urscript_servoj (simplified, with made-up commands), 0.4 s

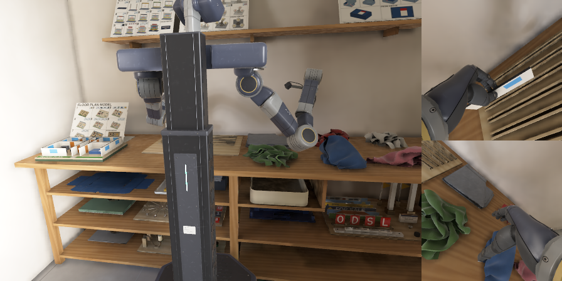R joints 94 47 -43 110 61 -103 -15, 352 -462 223, 0 0 -100, 100 0 0, 96, tips 15 -12 123, 21 106 124, 4 106 125, -13 107 122, -28 104 102. L joints 17 58 -18 47 19 -65 -6, 717 283 120, 1 0 -100, -100 3 -1, 1, tips 14 -39 124, 24 -54 126, 5 -54 125, -10 -42 56, -22 -41 51. Torso joints 557. Base. Camera -1000 -244 477, 95 17 -26, 17 -98 -3
right: servoj([1.6349, 0.8127, -0.7460, 1.9284, 1.0631, -1.7904, -0.2684])
right: rq_move(0)
right: set_thumb([0.015, -0.012, 0.123])
right: set_index([0.021, 0.106, 0.124])
right: set_middle([0.004, 0.106, 0.125])
right: set_ring([-0.013, 0.107, 0.122])
right: set_little([-0.028, 0.104, 0.102])
left: servoj([0.2995, 1.0092, -0.3102, 0.8184, 0.3376, -1.1420, -0.1074])
left: rq_move(253)
left: set_thumb([0.014, -0.039, 0.124])
left: set_index([0.024, -0.054, 0.126])
left: set_middle([0.005, -0.054, 0.125])
left: set_ring([-0.010, -0.042, 0.056])
left: set_little([-0.022, -0.041, 0.051])
set_torso([0.557])
set_base([0.000, 0.000, 0.0000])

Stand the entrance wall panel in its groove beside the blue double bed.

left: servoj([0.4628, 0.8788, -0.2809, 1.1597, 0.3660, -1.3378, -0.1880])
left: rq_move(255)
left: set_thumb([0.017, -0.058, 0.117])
left: set_index([0.021, -0.044, 0.121])
left: set_middle([0.006, -0.046, 0.120])
left: set_little([-0.021, -0.041, 0.051])
set_base([0.000, 0.000, 0.0001])
